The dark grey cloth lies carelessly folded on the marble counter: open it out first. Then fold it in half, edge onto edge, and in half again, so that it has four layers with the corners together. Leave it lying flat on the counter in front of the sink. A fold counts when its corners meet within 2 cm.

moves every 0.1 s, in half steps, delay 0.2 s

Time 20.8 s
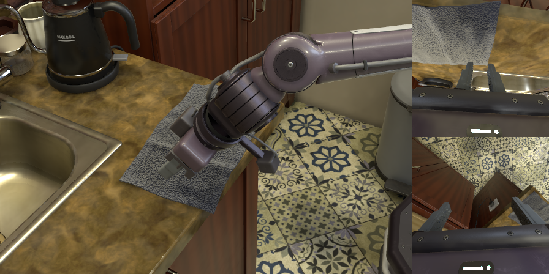C542 R528614522500600500524500403110e596545558 L476663410443577528455500411025e593597393

L502524502
L506520500
L506510500
hold
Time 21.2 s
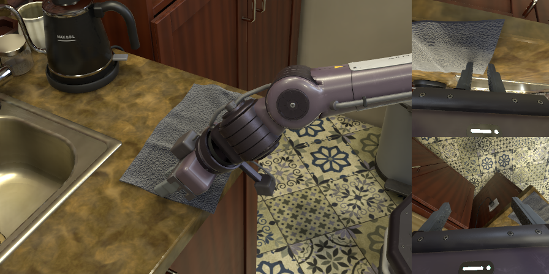C542 R528614522500600500524500403110e596545558 L474671410439574528458500409025e593602394

hold
L506504498500500498493
hold
hold
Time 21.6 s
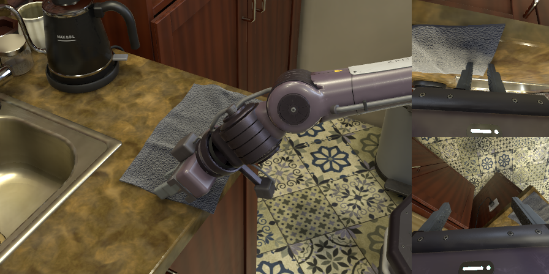C542 R528614522500600500524500403110e595545558 L474671410439574528458499409025e593602394

hold
L506504500500500500494
hold
hold
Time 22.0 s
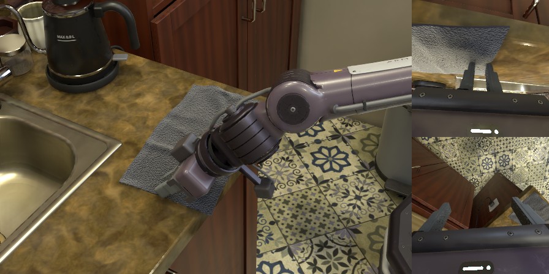C542 R528614522500600500524500403110e595545558 L474671410439574528458500409013e593602394

hold
L508504498500500498495
hold
hold
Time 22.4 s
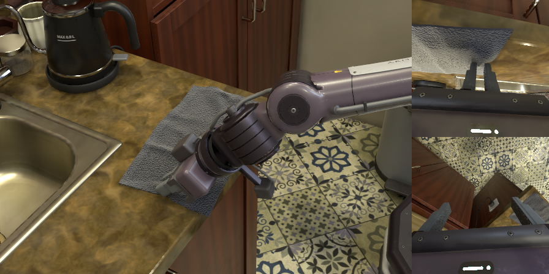C542 R528614522500600500524500403110e595545557 L474671410439574528458500409006e593602394

L506504498500500498495
hold
hold
hold
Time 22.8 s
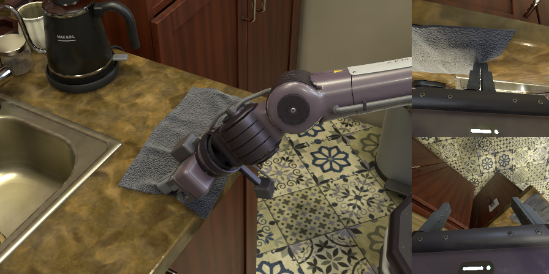C542 R528614522500600500524500403110e595545558 L474671410439574528458500409003e593602394

L508502500
L510490504
L512474510
L514452518e502464488
L518438528e506450486
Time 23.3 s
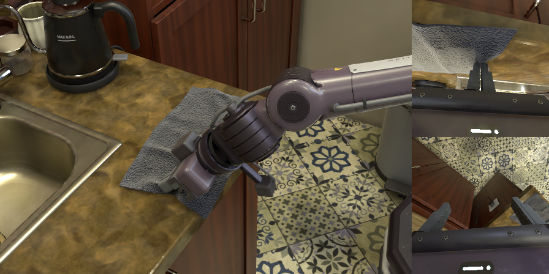C542 R528614522500600500524500403110e595545557 L475669411439574528458500409002e593600392

L522436534e508456488
L526442542
L527448550
L529456558
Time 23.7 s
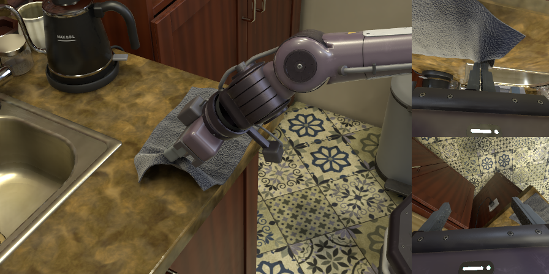C542 R528614522500600500524500403110e596545558 L479656419439574528458500409002e596589388

L531464562
L531470562
L526480548
L518490532
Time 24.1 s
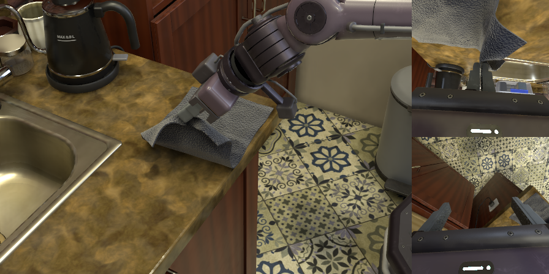C542 R528614522500600500524500403110e596545558 L485648432439574528458500409002e598584386

L510496516
L504498504
hold
hold
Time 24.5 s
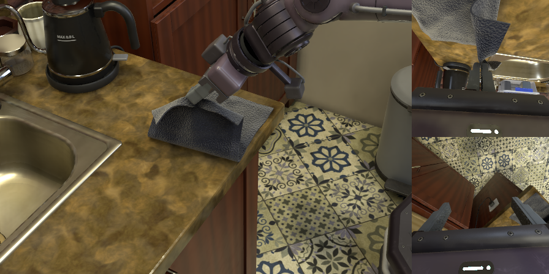C542 R528614522500600500524500403110e595545558 L486647437439574528458500409002e598583387

hold
hold
hold
L500500498
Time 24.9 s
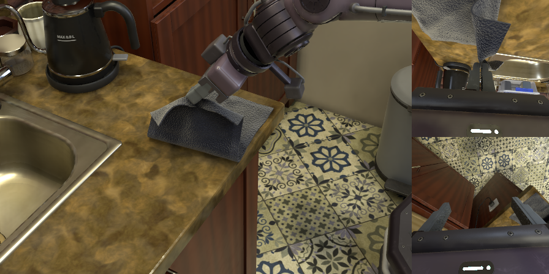C542 R528614522500600500524500403110e596545558 L486647437439574528458500409002e598583387

hold
hold
hold
hold
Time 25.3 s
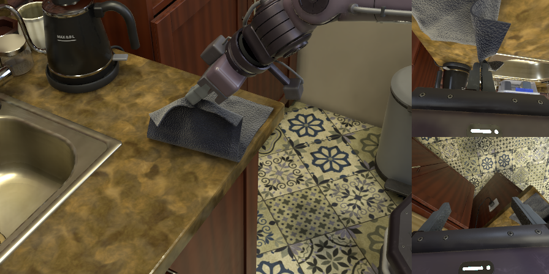C542 R528614522500600500524500403110e596545558 L486647437439574528458500409002e598583387

hold
hold
hold
hold
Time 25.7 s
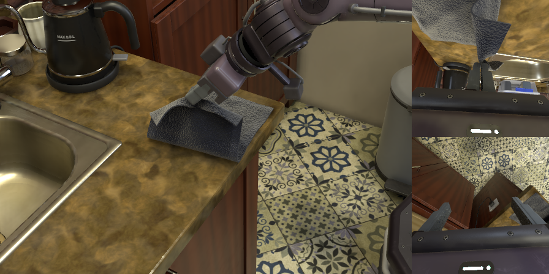C542 R528614522500600500524500403110e596545558 L486647437439574528458500409002e598583387

L512502514
L520508532e496498510
L526520548
L529528558
L529534556
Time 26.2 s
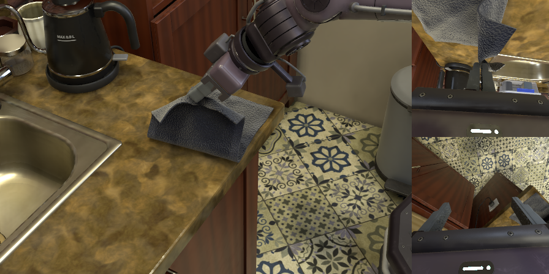C542 R528614522500600500524500403110e596545558 L488649441439574528458500409002e597582388

L526534548
L522532540
L518530530
L516530526e492512516
